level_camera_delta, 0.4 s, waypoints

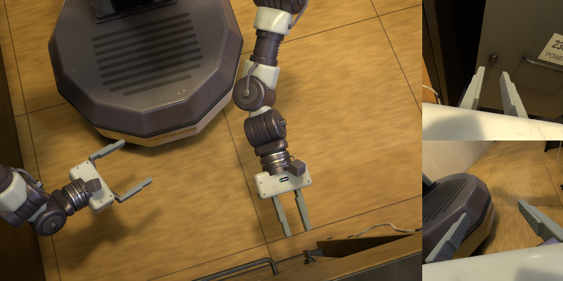R -187 994 202, 74 37 56, 60 2 -80, 104. L 178 881 32, 28 10 -95, -96 -1 -28, 32. Camera 1276, 0 97 25, 100 0 0

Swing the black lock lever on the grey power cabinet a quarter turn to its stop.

R500500500500500500500 L513499453489500497500
